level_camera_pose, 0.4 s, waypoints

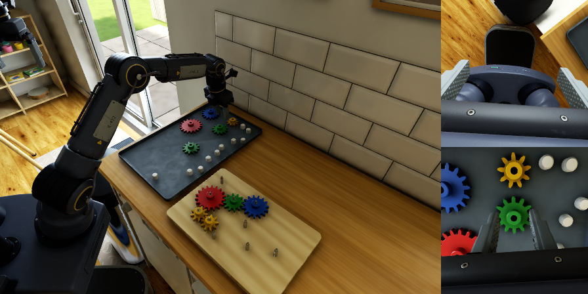R -4 629 892, 14 98 14, 73 0 -69, 36. L -600 341 755, 0 100 0, 100 0 1, 110. Base. Camera 1627, -1 67 74, 100 2 0
R499657473514598514573500431036 L350585439500600500600500501110 B500500500

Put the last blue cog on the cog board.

R487661498516597517572500430036
